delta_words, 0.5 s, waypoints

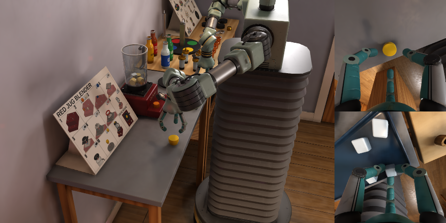R 209 1057 1880, 0 100 0, 97 0 23, 23, tips 0 -21 146, 16 11 145, -16 10 145. L 28 994 1358, 0 100 0, 23 0 97, 64, tips 0 40 146, 35 -20 147, -34 -20 146. Base. Camera 1084, 0 56 83, 100 0 0

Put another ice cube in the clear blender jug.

R left 1 up 23 close 19t500509496i495491497m503497500 L right 0 close 1t500499500i499500499m500500500 B500500500
